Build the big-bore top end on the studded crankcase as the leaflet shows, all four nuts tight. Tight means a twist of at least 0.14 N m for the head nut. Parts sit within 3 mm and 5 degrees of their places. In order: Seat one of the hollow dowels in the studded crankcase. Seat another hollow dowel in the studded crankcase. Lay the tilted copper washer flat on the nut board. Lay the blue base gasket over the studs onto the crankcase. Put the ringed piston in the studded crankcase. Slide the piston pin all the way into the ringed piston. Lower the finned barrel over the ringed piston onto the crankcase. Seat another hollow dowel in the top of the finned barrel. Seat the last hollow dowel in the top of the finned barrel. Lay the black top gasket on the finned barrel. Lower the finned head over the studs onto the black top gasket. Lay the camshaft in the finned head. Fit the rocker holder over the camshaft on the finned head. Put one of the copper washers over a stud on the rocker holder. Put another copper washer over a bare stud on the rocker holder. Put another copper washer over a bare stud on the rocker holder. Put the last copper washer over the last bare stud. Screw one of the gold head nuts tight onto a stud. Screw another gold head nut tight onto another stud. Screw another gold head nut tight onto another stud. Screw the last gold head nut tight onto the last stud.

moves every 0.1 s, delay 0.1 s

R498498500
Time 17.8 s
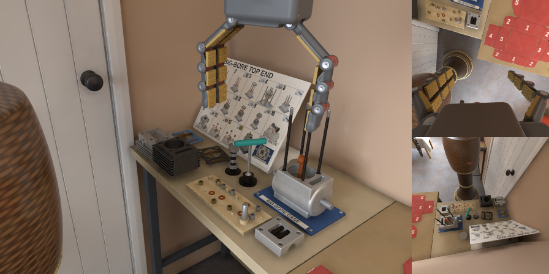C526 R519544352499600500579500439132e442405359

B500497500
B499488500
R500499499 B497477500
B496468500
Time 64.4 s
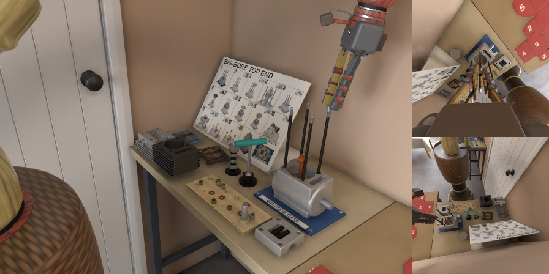C526 R577569433481598502489500401010e499474385

R497539499
R498546500
R498549500
R498549499
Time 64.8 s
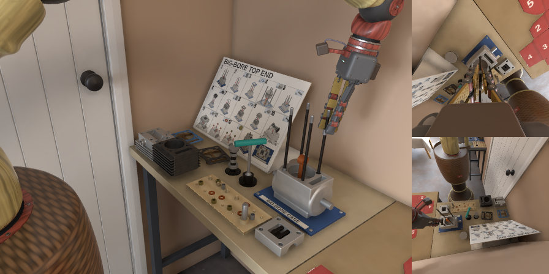C526 R576589433480598502489500401010e502482386

R498545499
R498538499
R498528500
R498518500
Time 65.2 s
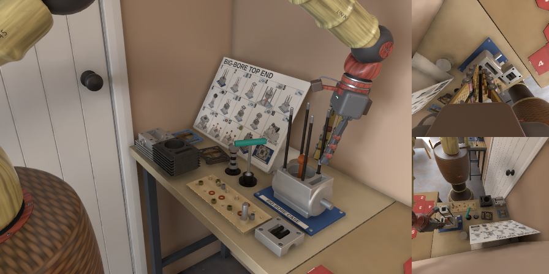C526 R576606432480598502489500401010e505489388

R499512500
R499508499
R498503499
hold
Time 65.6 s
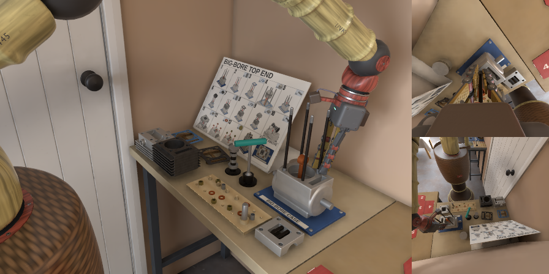C526 R576611432480598502489500401010e506493388

R498500500
hold
hold
R498498500
R498497499500500500510
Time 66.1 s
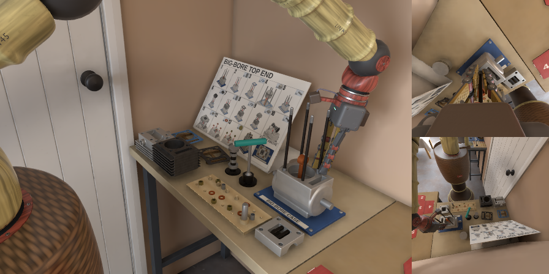C526 R576611432480598502489500401010e506494388

R498497499500500500505
hold
hold
hold
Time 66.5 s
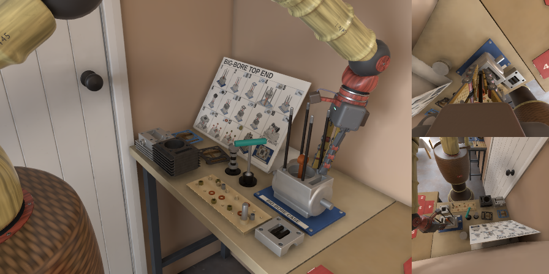C526 R576611432480598502489500401015e506493388

hold
R499497500
R499494500
R499491500
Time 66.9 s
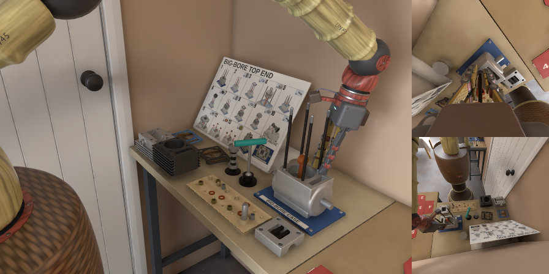C526 R576611432480598502489500401015e506493388

hold
R498496500
R498498500500500500494
hold
hold
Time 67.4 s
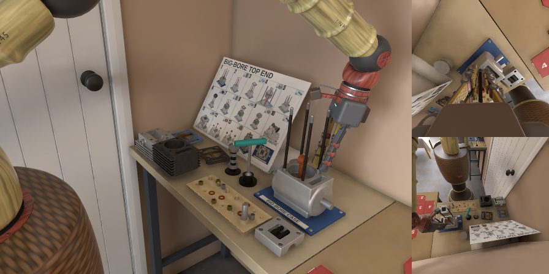C526 R576609432480598502489500401015e506492388

hold
hold
hold
hold
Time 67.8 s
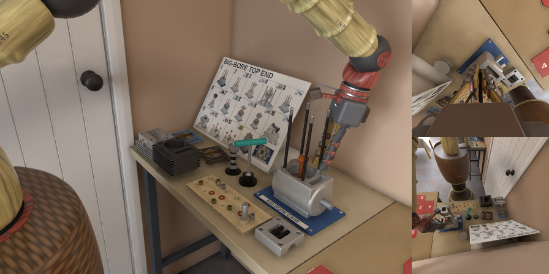C526 R576609432480598502489500401008e506492388

R499503499
R498508499
R498510500
R498511500
R498511499
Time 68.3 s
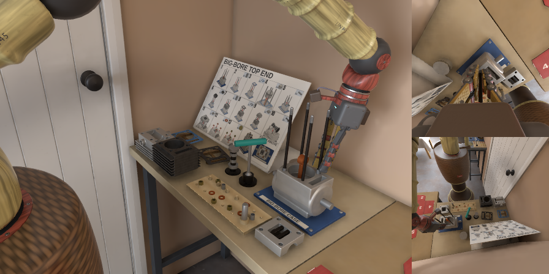C526 R576610432481598502489500401008e506494388

hold
hold
hold
hold
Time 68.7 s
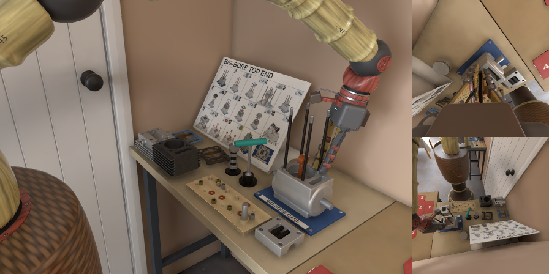C526 R577611432480598502489500401008e507495389

R497502499
R497497499500500499509
R497496499
hold
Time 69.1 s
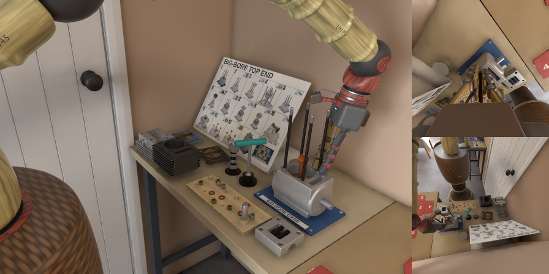C526 R577611432480598502489500401008e507494388

hold
hold
hold
hold
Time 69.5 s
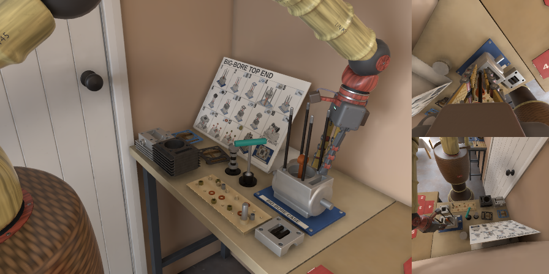C526 R576611432481598502489500401017e506493388

hold
hold
hold
R499498500
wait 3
R498487500
R498473500
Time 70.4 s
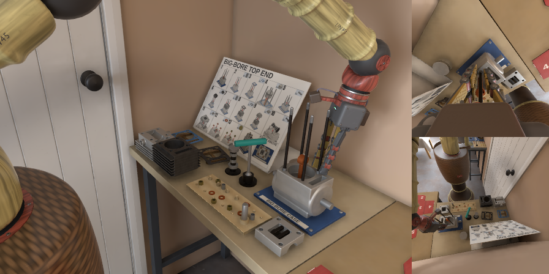C526 R576609432480598502489500401017e506492388

R499456500
R498446499
R499438499
R498436499499500500504
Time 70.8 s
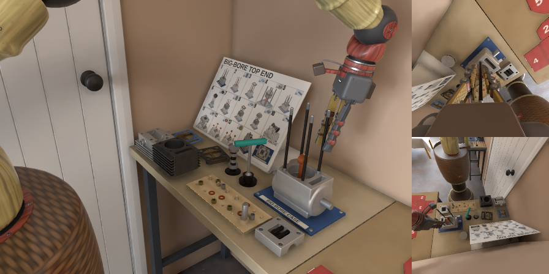C526 R576588432481598503489500401017e501480386

R495435500
R488440499500498500500
R470460497500494499500
R451481495499490498500
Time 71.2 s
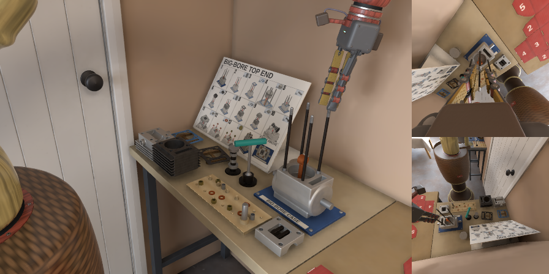C526 R573566432482598502491501400021e496470384

R438494494499488497500
R436498493500487497500
R438508493500487497500
R442520493500487497500
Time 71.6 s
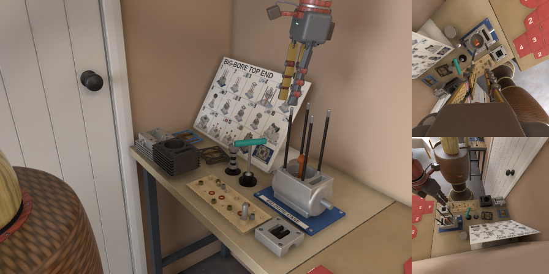C526 R547564429487599499509500400021e477452380

R454537495500487498500
R469550497500487498500
R483559498501487497500
R494562499502487497500
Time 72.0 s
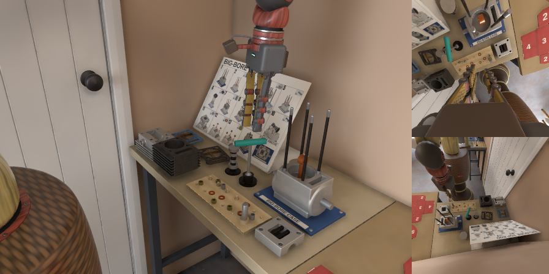C526 R529586428493600497531499405021e468450381

R499562499502487497500
R499563498502487497500
R499560499502488496500
R500555499502489496500
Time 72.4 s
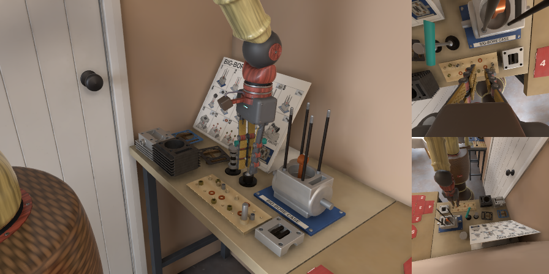C526 R529611428497600498547500412021e475460387

R500543500502492497500
R500531499
R501516500501499499500
R500505499
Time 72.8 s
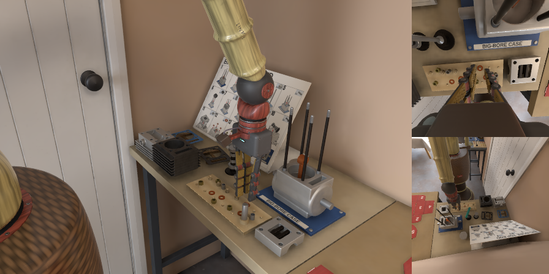C526 R529629428499600500555500417021e482472392

hold
hold
hold
hold
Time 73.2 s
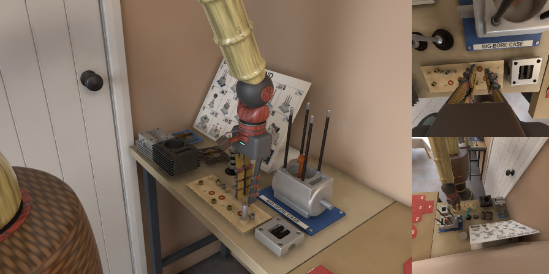C526 R529629427500600500555500417021e482472392

hold
R500499500
hold
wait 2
R499502500500504500500
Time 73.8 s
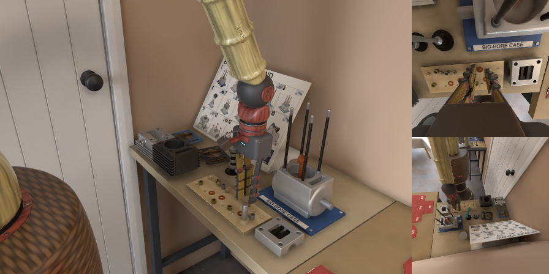C526 R529629428500600500555500417021e482473392

R498506501500507500500
R498507501500507500500
R499506500500505499500
R499506499
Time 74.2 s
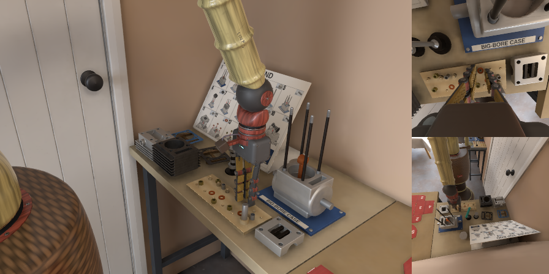C526 R529632428500600500548500412021e483475393

R499506499
hold
hold
R499499500
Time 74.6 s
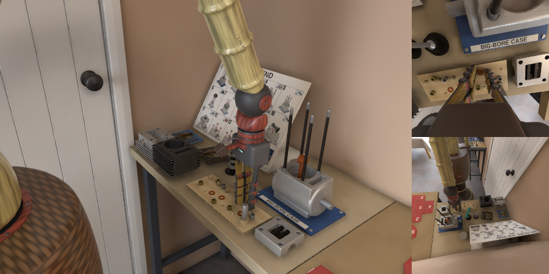C526 R529634428500600500547500412021e483476394

R499499500500500500493
hold
hold
hold
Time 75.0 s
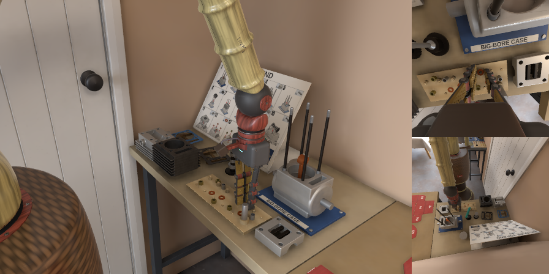C526 R529635428500600500547500412018e483476394

hold
hold
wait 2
R499488499
R496479501
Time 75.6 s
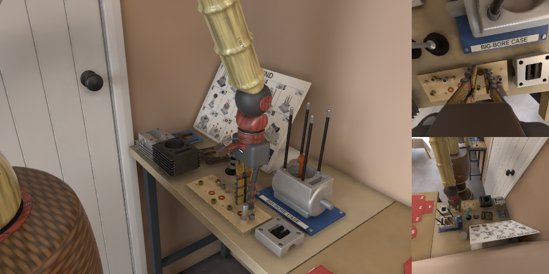C526 R529633428500600500547500412016e483475393

R484481507
R471489513
R466495518
R465497519
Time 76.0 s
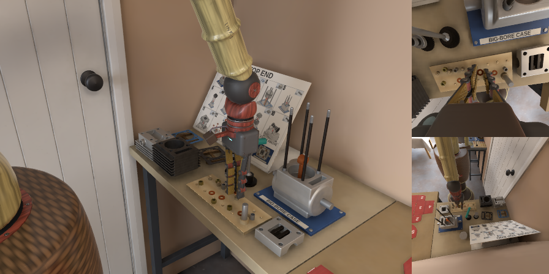C526 R519628433501600500547499412016e476470396

R464499518
R464499517
R465499516
R468500515
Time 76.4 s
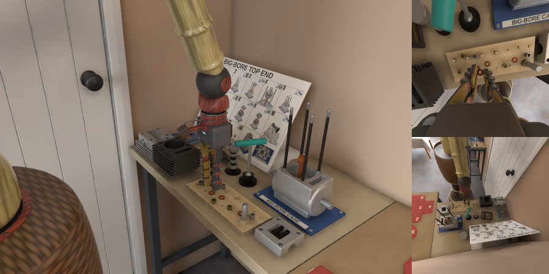C526 R503628441501600499547499412016e467468401

R478507510
R490514505
R497514501
R500509499
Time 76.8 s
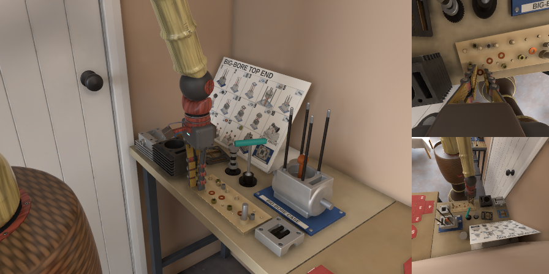C526 R497632445501600499547499412016e465470405

hold
R500504497
hold
hold
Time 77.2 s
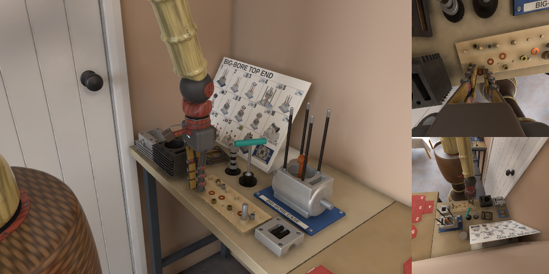C526 R497633445501600501547500412016e465472405

R500504498499500501507
hold
hold
hold
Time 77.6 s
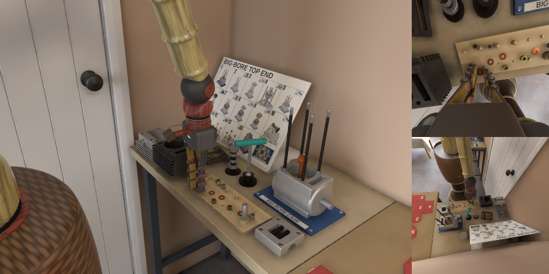C526 R497633445500600501547500412016e466472405

hold
hold
hold
R500503497
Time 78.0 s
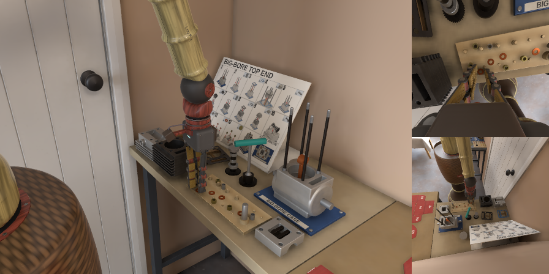C526 R497633445500600501547500412022e466472405

hold
hold
R500491497
R500477498499502500540
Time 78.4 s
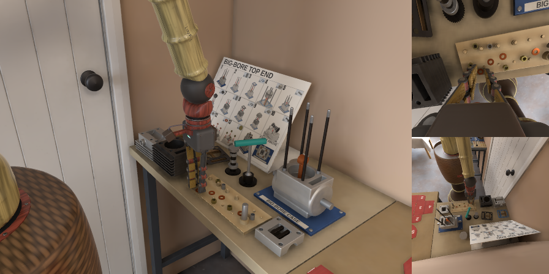C526 R497633445500600500547500412022e466472405

R499458502499509501540
R498447509499517503540
R496450527499523504540
R495463546499527504540
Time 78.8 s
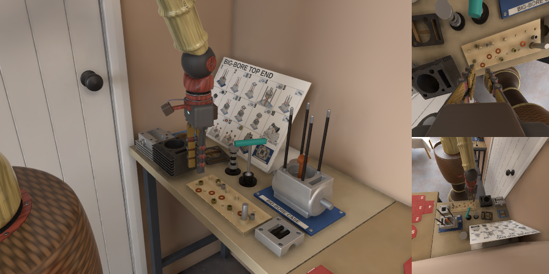C526 R497615448498600500531500405029e461462400

R494480560499529505540
R493493566500529505540
R492498566501529505540
R492497566502529504540
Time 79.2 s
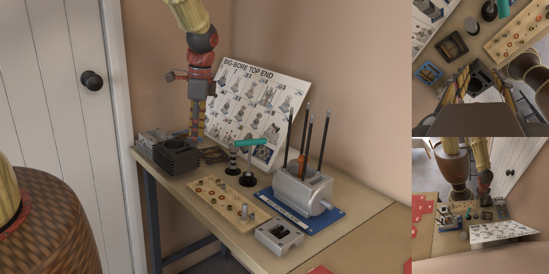C526 R494609475492600500488499401064e459464409

R492497565502529504533
R492499565503529504500
R493509564504529504500
R495520558504529503500
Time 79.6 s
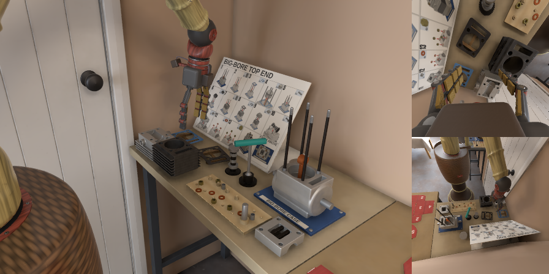C526 R491609504488599506447499415099e459476422

R496536542504528503500
R498545525505525502500
R499542509504516501500
R500530501503507500500
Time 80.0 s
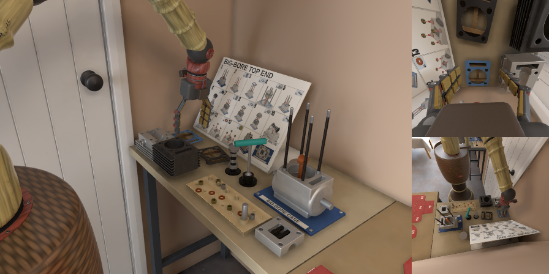C526 R489628520488598515418499443101e460496433

R501514499
R501504498502501500500
hold
hold
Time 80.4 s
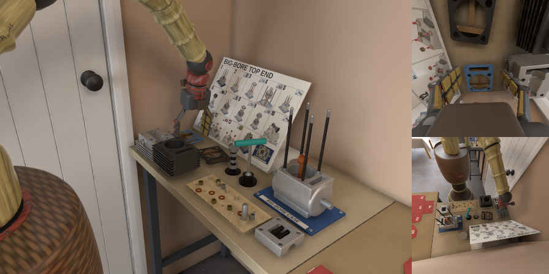C526 R489632520488598517417500445101e460498434

hold
hold
hold
R500498498
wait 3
R501502501
R502506503
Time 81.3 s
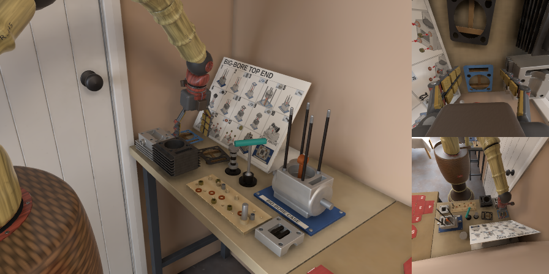C526 R489632520488598517417500445101e461498434

R502509502
R501508500
R500504498
hold
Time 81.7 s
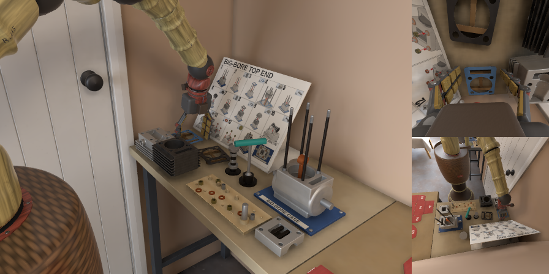C526 R490636521488598517417500445101e461502435

hold
R500498499500500500476
hold
R500498499
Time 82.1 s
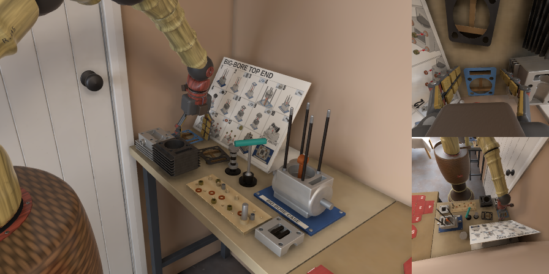C526 R490637521488598517417500445101e461503435

hold
hold
hold
hold
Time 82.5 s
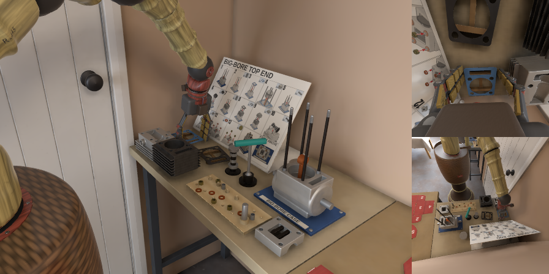C526 R490637521488598517417500445085e461502435

hold
hold
R500498499500500500493
hold
R500498498500500500504
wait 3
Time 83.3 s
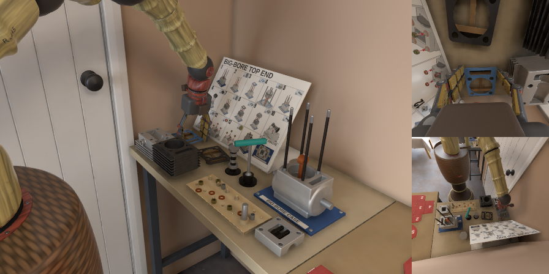C526 R490637521488598517417500445083e461502435

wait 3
R500487499
R500473499
R500456499
R499446498
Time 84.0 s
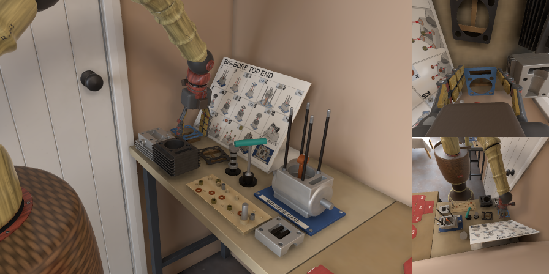C526 R490627521489598517417500445083e460495433

R500438499
R500435499
R500434499500499500500
R500434498
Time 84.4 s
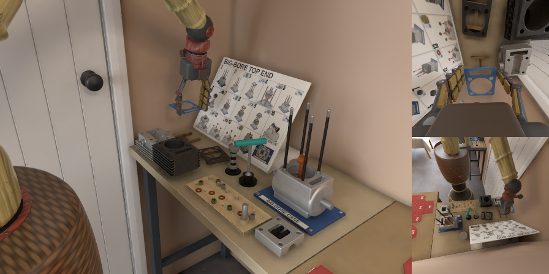C526 R490603521489598518417501445083e458482428

R502433495
R507435491
R516443479499499501500
R526453468
